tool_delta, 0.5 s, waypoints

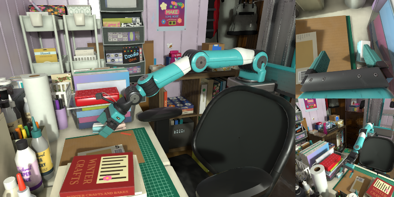R -201 405 762, -71 69 -13, -29 -11 95, 94. Camera 458, -1 35 94, 100 2 0

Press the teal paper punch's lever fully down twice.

R507501493501499501500
